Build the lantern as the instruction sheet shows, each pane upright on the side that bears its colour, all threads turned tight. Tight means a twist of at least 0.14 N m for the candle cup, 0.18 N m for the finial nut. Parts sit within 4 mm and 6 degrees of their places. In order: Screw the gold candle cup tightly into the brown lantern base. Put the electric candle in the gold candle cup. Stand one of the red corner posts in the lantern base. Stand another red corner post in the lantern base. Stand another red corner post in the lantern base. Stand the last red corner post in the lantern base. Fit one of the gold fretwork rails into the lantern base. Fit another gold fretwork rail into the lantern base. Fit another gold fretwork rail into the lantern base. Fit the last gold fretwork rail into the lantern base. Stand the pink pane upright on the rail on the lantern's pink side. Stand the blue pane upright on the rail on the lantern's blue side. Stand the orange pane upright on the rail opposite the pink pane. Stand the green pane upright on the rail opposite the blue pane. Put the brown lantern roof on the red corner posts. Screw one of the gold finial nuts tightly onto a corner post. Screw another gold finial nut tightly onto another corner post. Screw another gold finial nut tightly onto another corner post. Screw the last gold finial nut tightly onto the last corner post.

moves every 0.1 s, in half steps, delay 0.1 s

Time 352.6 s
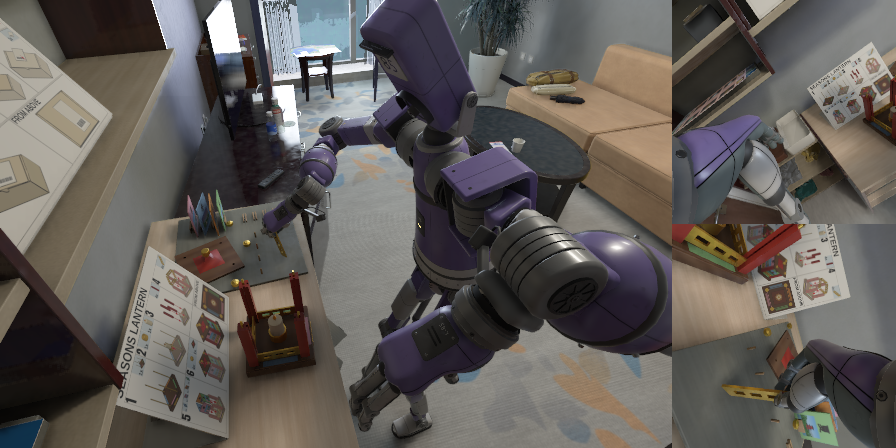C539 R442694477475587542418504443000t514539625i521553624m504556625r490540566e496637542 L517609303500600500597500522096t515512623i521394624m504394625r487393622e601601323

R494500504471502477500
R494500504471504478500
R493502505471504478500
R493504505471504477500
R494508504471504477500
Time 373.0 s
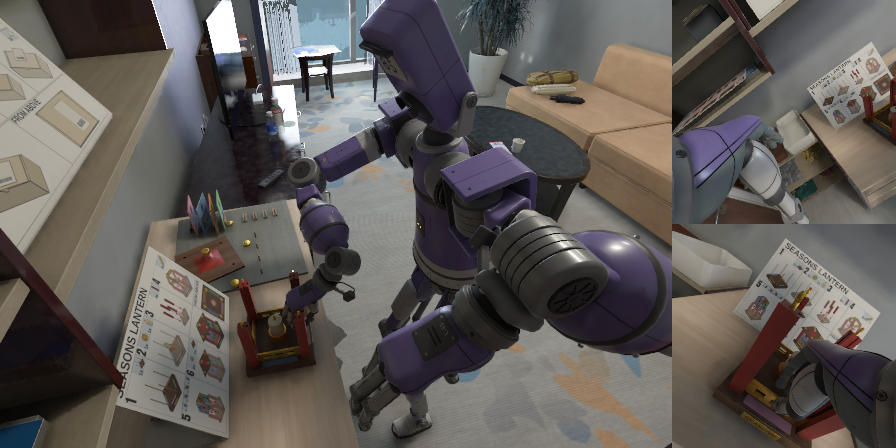C539 R469703395490599497403490477014t514532625i523561626m505561626r490540566e474639472 L517609303500600500597500522096t515512623i521394624m504394625r487393622e601601323

hold
hold
hold
R500484500e496484500
R500464500e491474500
R498434499e487464503
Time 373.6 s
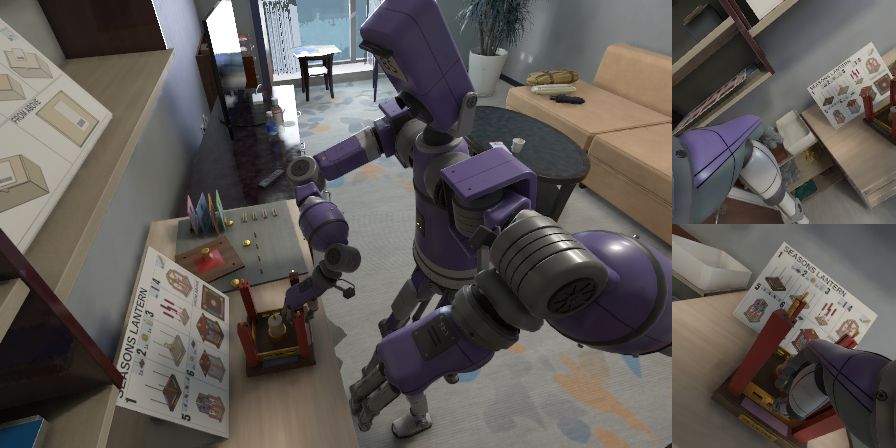C539 R469700395490599497403490477014t515532625i523561626m506561626r490540566e473636472 L517609303500600500597500522096t515512623i521394624m504394625r487393622e601601323

R500414500e487456504
R500394500e485444504
R500392500e487442503
R497394505e487444507
R492398516e488444519
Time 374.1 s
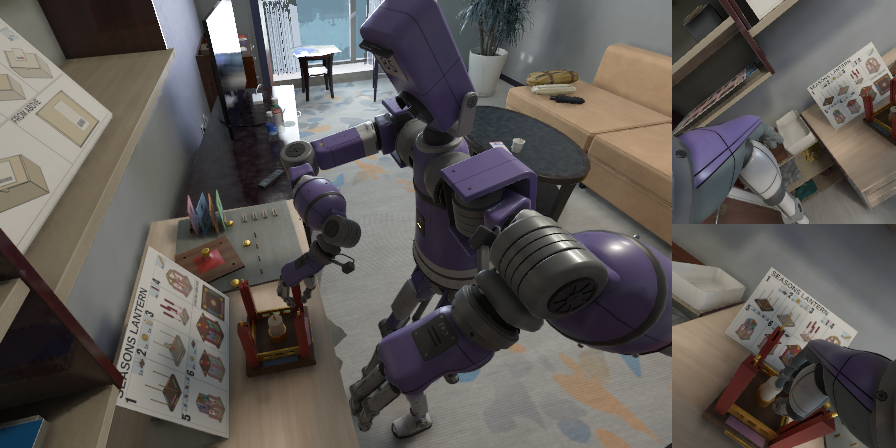C539 R469675395490599496403490477014t515532625i523561626m506561626r490540566e470622473 L517609303500600500597500522096t515512623i521394624m504394625r487393622e601601323

R474428547502500496500e488460555
R457462577503500495500e491476589
R450488596502500492500e496488610
R448498599502500492500e503494614
R445500600503500495500e512496614
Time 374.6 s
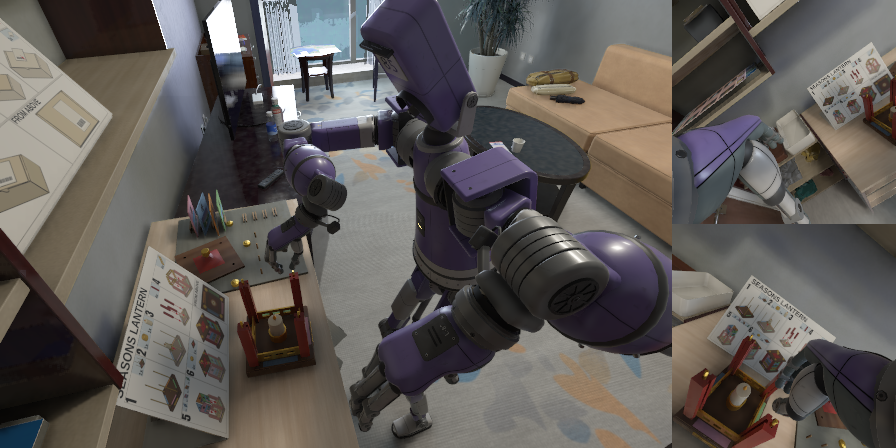C539 R460662412494600498403494477014t515532625i523561626m506561626r490540566e468616496 L517609303500600500597500522096t515512623i521394624m504394625r487393622e601601323

R449502597503500495500e522496607
R449510597503500495500e529498602
R453526588504500493500e532506588
R469560558e523526552
R485590526e513542522
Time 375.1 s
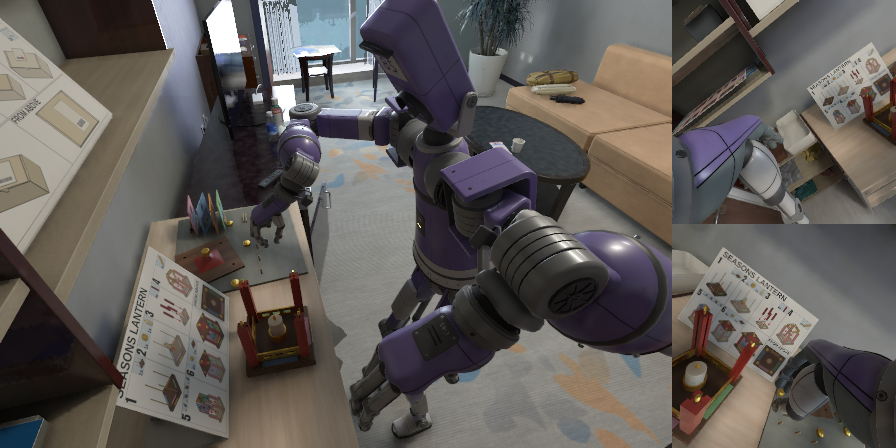C539 R447666437500600500403500477014t515532625i523561626m506561626r490540566e475617519 L517609303500600500597500522096t515512623i521394624m504394625r487393622e601601323

R497604505e508552502
R500596500e506548496
R500570500
R502548501
R500520500
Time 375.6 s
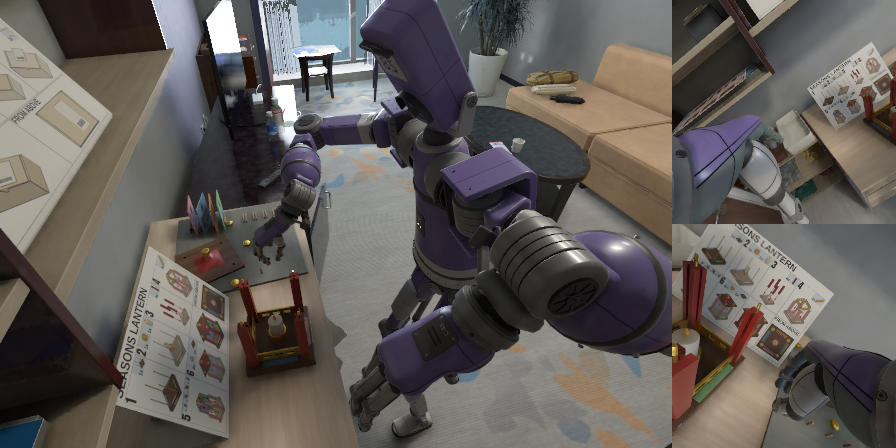C539 R447688438500600500403500477014t515532625i523561626m506561626r490540566e476628519 L517609303500600500597500522096t515512623i521394624m504394625r487393622e601601323

hold
hold
hold
B500498501
B500494506
B500488513
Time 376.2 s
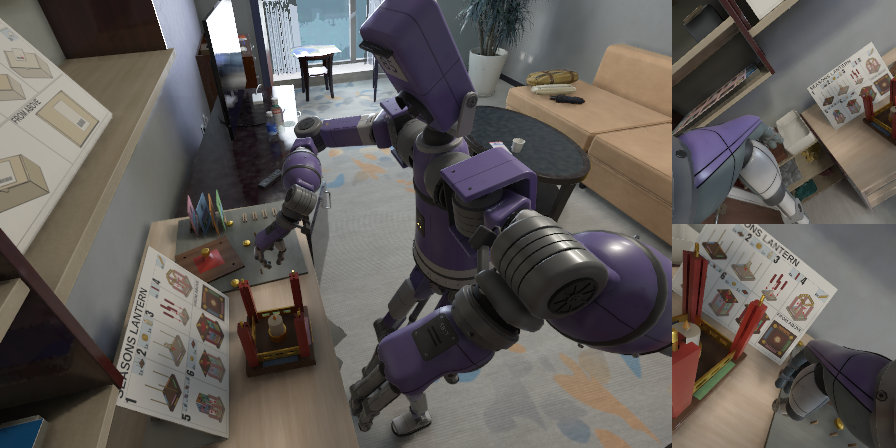C539 R447690438500600500403500477014t515532625i523561626m506561626r490540566e476628519 L518609303500600500597500523096t515512623i521394624m504394625r487393622e601601324

R499500502 B501482520
B501476526
B501471530
B502467534
B502466537
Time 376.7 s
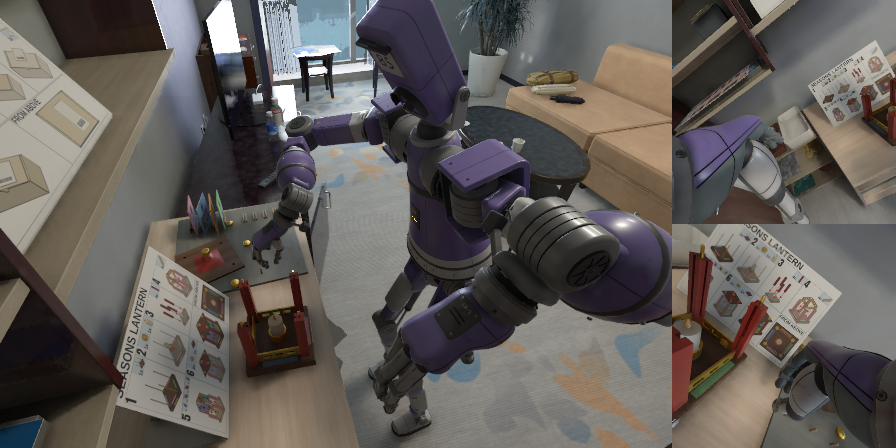C539 R444690439500600500405500468014t515532625i523561626m506561626r490540566e465628523 L527609311500600500595500531096t515512623i521394624m504394625r487393622e609601341

B502465538
B502464538
B502465537
B502467536
B501471531
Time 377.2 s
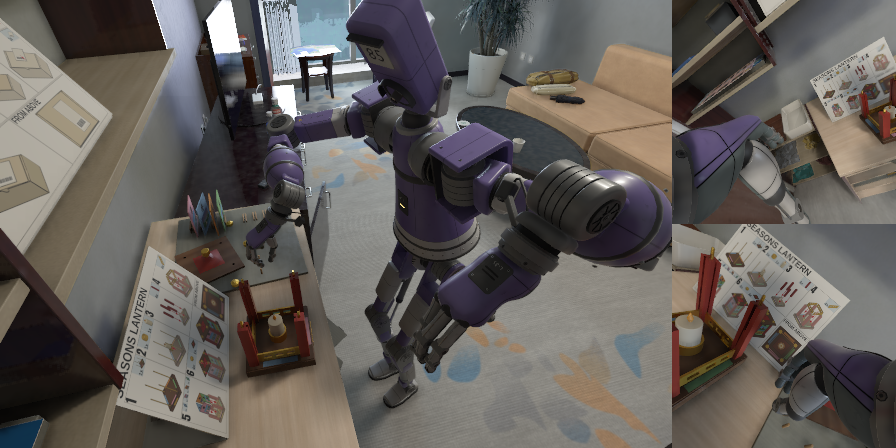C539 R439690441500600500411500454014t515532625i523561626m506561626r490540566e449628526 L540608326500600500589500545096t515512623i521394624m504394625r487393622e616601366

B501476526
B501481520
R501500498 B501487514
B500493508
hold
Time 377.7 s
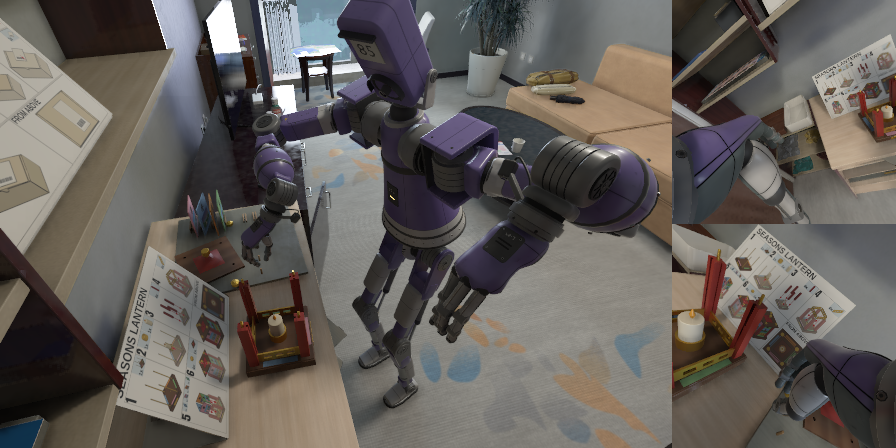C539 R437690442500600500414500449014t515532625i523561626m506561626r490540566e441628527 L545608334500600500586500551096t515512623i521394624m504394625r487393622e619601378

hold
hold
hold
hold
hold
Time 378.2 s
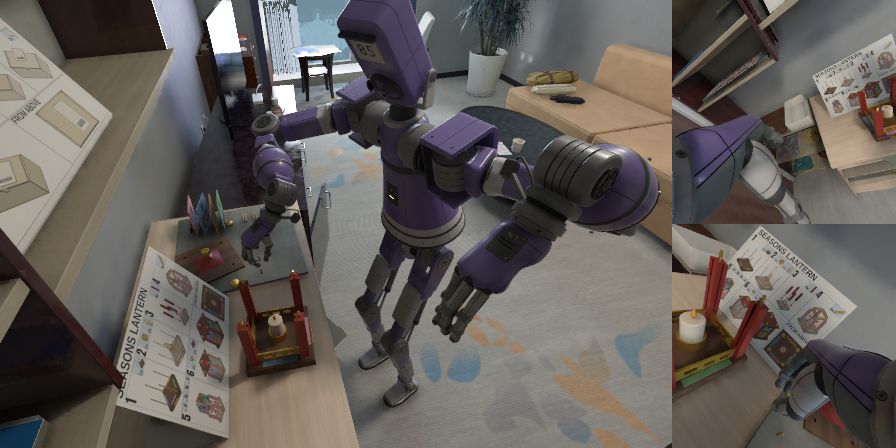C539 R437690441500600500414500448014t515532625i523561626m506561626r490540566e441628527 L546609333500600500586500551096t515512623i521394624m504394625r487393622e619601378

hold
R499500502
R487498512
R475494523500502500500
R456488543500504500500
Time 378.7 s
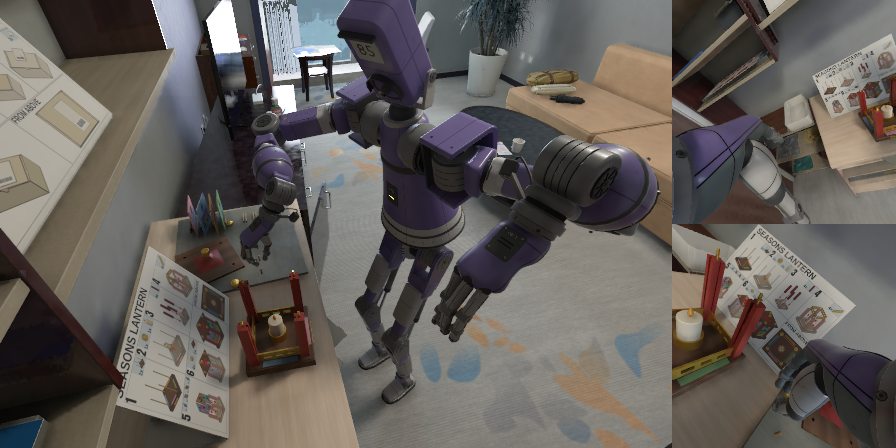C539 R434690444500600500414500449014t515532625i523561626m506561626r490540566e441628530 L546609334500600500586500551096t515512623i521394624m504394625r487393622e619601378

R441486560500506500500
R428484571500506500500e513474572
R422482575500506500500e518470572
R422482575500506500500e520474566
R422480575500508500500e521478560
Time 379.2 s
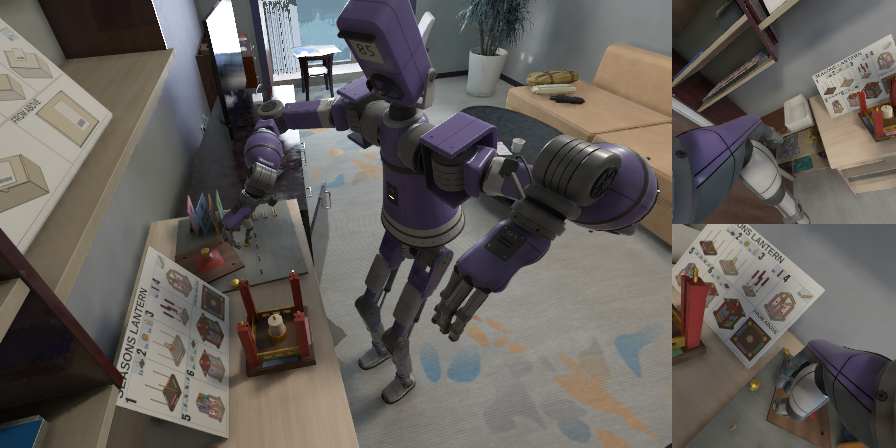C539 R416685461500600500412500453014t515532625i523561626m506561626r490540566e445622547 L546608334500600500586500551096t515512623i521394624m504394625r487393622e619600379

R422482579500508500500e522482554
R421480577500508500500e521482547
R421480577500506500500
R425482574500506500500
R425482574500506500500
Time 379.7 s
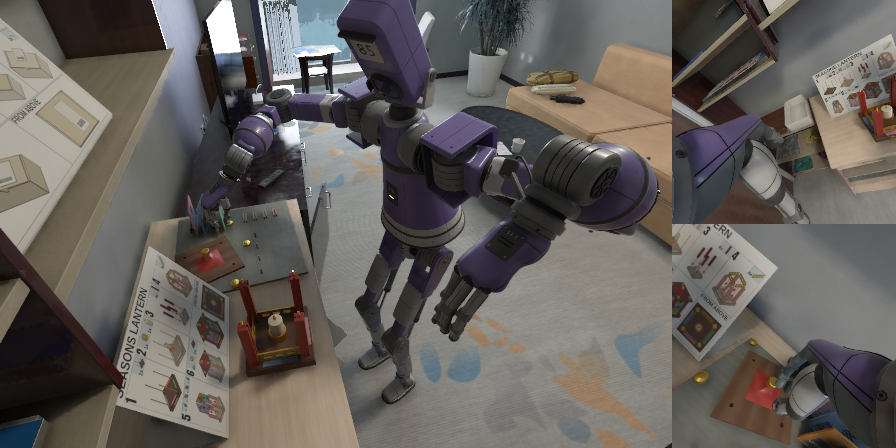C539 R396680482500600500409500459014t515532625i523561626m506561626r490540566e450618559 L546609334500600500586500551096t515512623i521394624m504394625r487393622e619601378

R421482577500508500500
R421482577499508502500
R421482577500508500500
R424482576502506501500
R423484573502506501500e495490493
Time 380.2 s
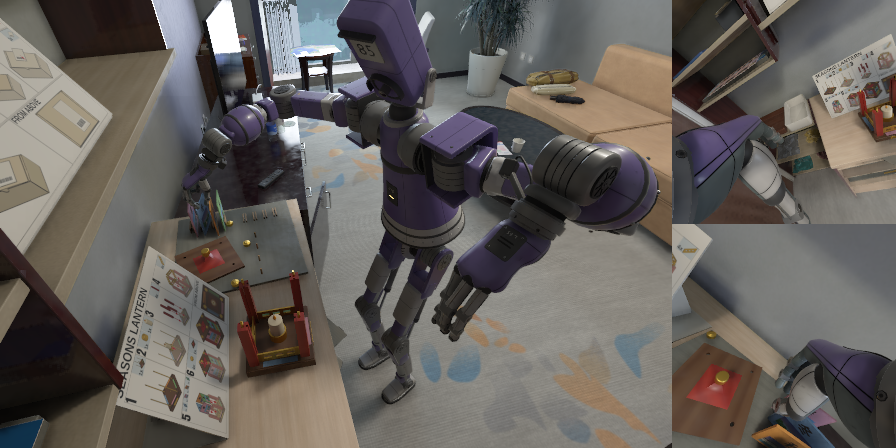C539 R375676502500600500406500465014t515532625i523561626m506561626r490540566e452616562 L546609334500600500586500551096t515512623i521394624m504394625r487393622e619601378

R421492577500506500500
R423504573499506502500
R436526564501506503500
R449546553502506501500
R469550531
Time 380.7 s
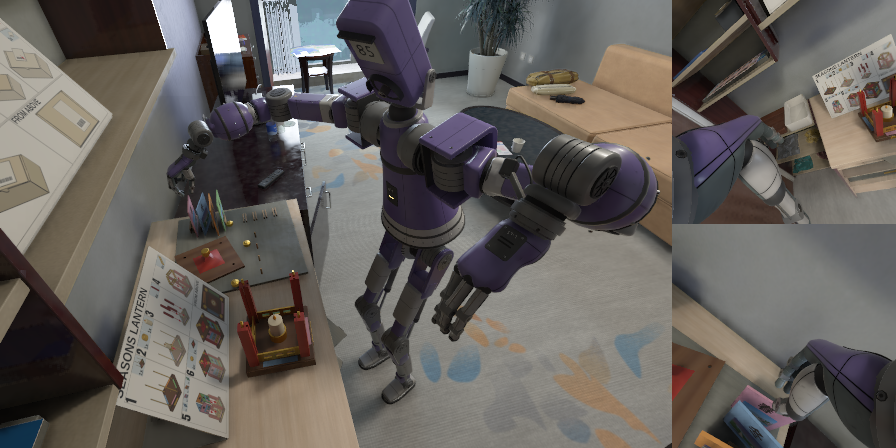C539 R357679519501600500405500470014t515532625i523561626m506561626r490540566e448618555 L546609334500600500586500551096t515512623i521394624m504394625r487393622e619601378

R487538512
R496522503
hold
hold
hold
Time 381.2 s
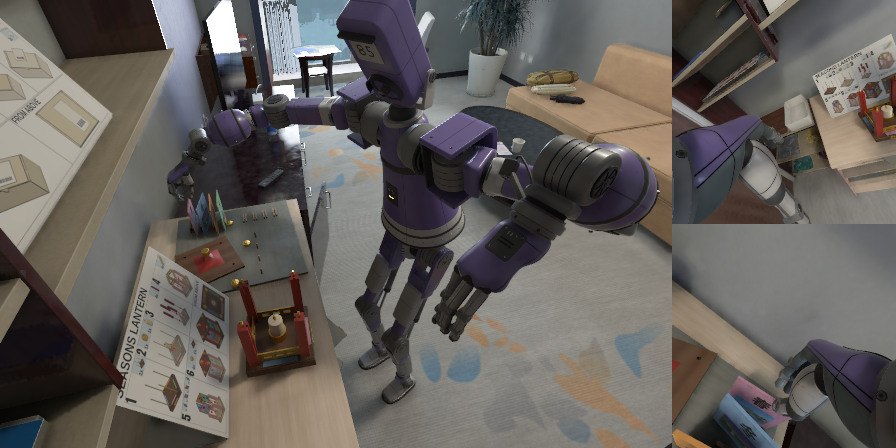C539 R356685521500600500404500470014t515532625i523561626m506561626r490540566e447621553 L546609334500600500586500551096t515512623i521394624m504394625r487393622e619601378

hold
R504504491
R509510487499498502500
R508522488
R503532495
R499534497
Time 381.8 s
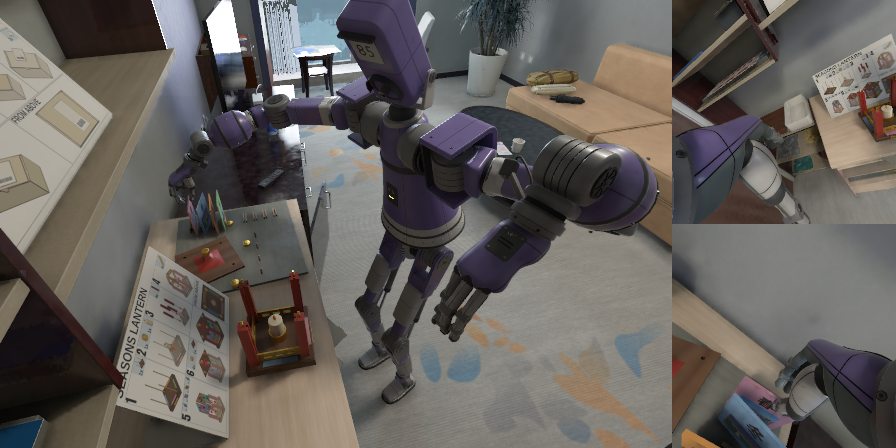C539 R357688519499600500405499470014t515532625i523561626m506561626r490540566e447623553 L546609334500600500586500551096t515512623i521394624m504394625r487393622e619601378

R500528500
R500514500
hold
hold
R500500500
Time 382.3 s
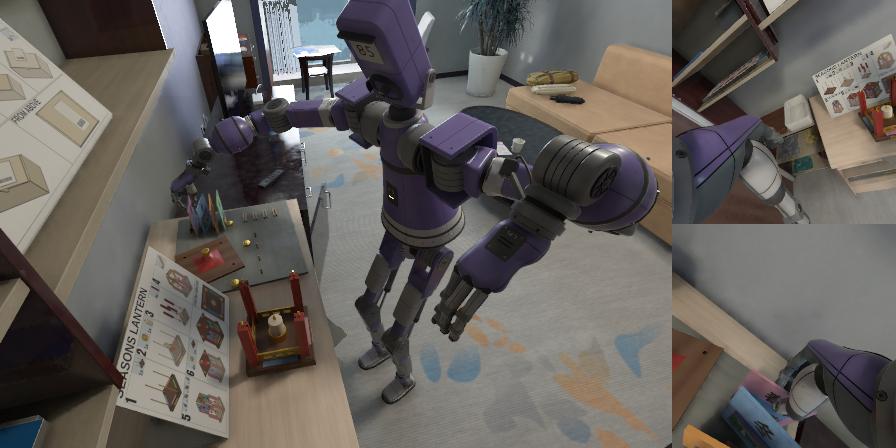C539 R357693519500600500405499470014t515532625i523561626m506561626r490540566e447624552 L546609334500600500586500551096t515512623i521394624m504394625r487393622e619601378

Rt500505500i499498500m499497500
Ri498497499
Rt501505500i498496499
Rt501506499i499496499m499497500
Rm499497500
Ri500497499
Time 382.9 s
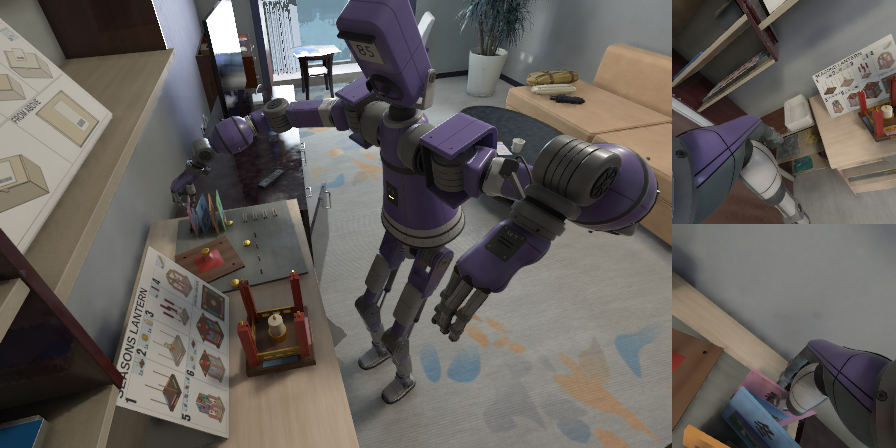C539 R357693519500600500405499470003t515539624i521556625m505557626r490540566e447624552 L546609334500600500586500551096t515512623i521394624m504394625r487393622e619601378

Rt500503499i500496499m499497499
Rt500506499i499497499m499497499
Rt501508498m500496498
Rt500508498i499497499m500496498
Rt501509497
Rt500508497
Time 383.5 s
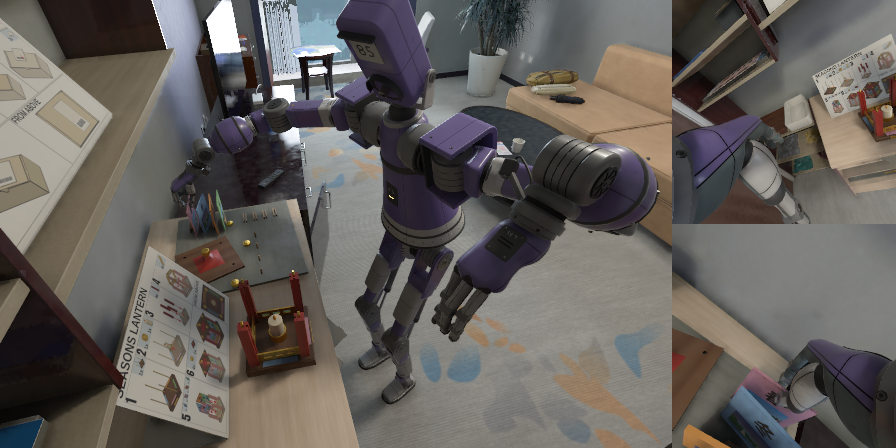C539 R357693519500600500405499470000t515541624i521556625m504555625r490540566e447624552 L546609334500600500586500551096t515512623i521394624m504394625r487393622e619601378

hold
R500498500
R500490500
R500480500
R500468500
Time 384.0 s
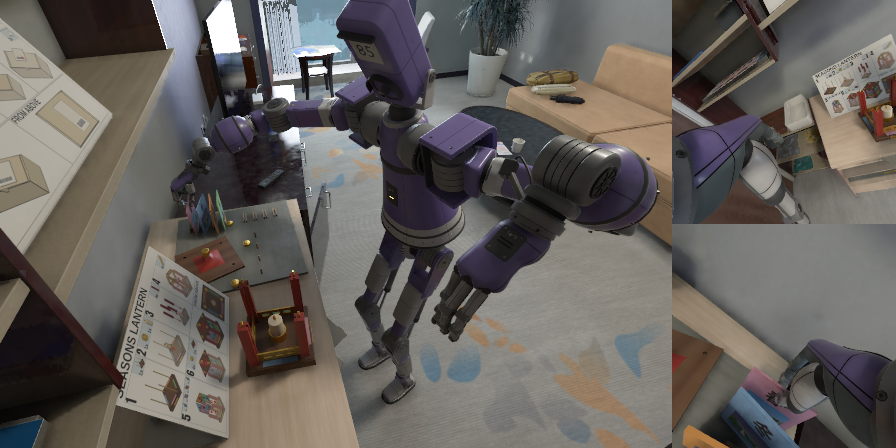C539 R357691519499600500405499469000t515541624i521556625m503555625r490540566e447623552 L546609334500600500586500551096t515512623i521394624m504394625r487393622e619601378

R500460500
R500454500e501474507
R500456500
R500464500
R500480500
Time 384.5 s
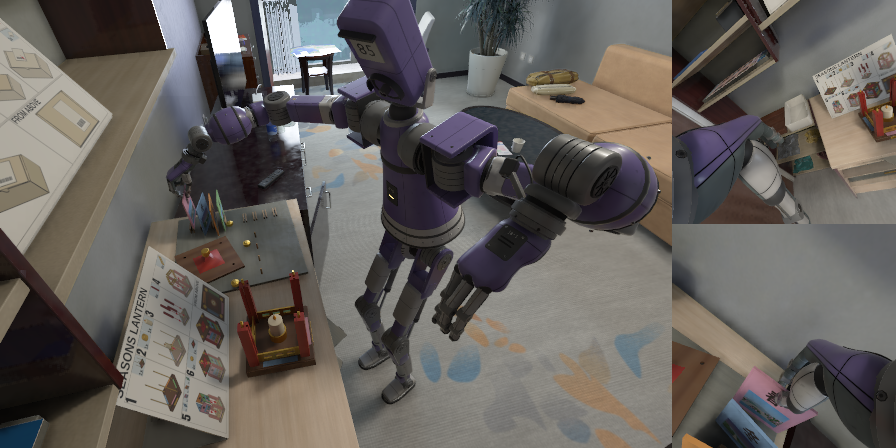C539 R357680519499600500405499470000t515541624i521556625m503555625r490540566e448618554 L546609334500600500586500551096t515512623i521394624m504394625r487393622e619600378

R500488500
hold
hold
hold
R500484500
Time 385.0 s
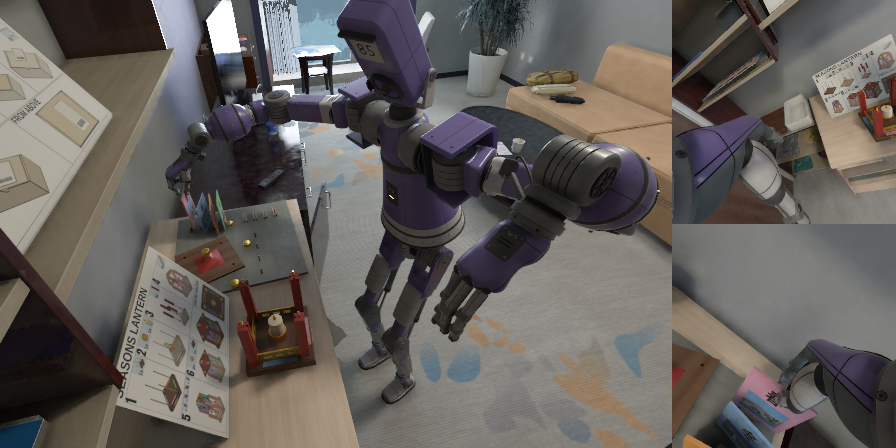C539 R357679519500600500405499470000t515541624i521556625m503555625r490540566e448618555 L546609334500600500586500551096t515512623i521394624m504394625r487393622e619601378

R500462500
R500432500
R501410498
R505392494
R513394487
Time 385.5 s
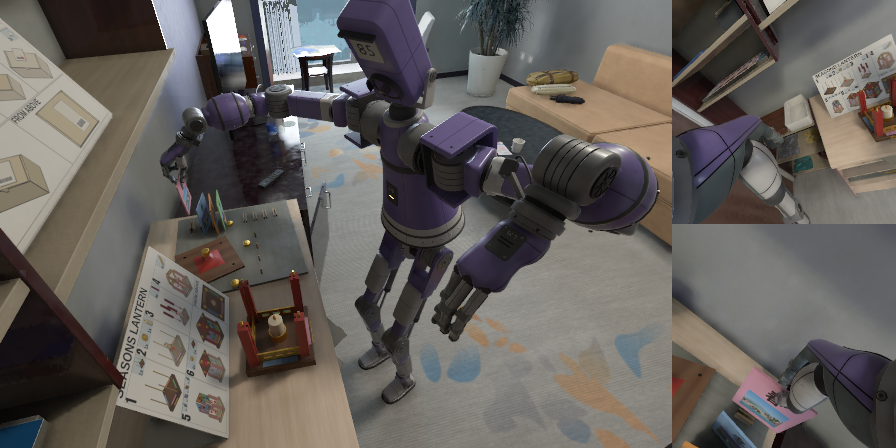C539 R357660518499600500405499470000t515541624i521556625m503555625r490540566e449612557 L546609334500600500586500551096t515512623i521394624m504394625r487393622e619601378

R528398471
R541410454e508466511
R556428437
R566450426499502497500
R573466421
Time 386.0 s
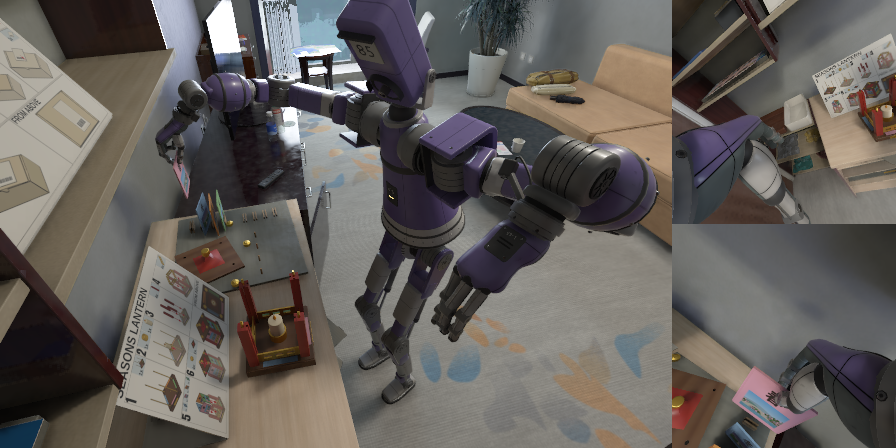C539 R369639505499600500405499470000t515541624i521556625m503555625r490540566e450605559 L546609334500600500586500551096t515512623i521394624m504394625r487393622e619601378

R574482419
R576488415
R575490417e491488482
R575490417498502499500e489482477
R576488415
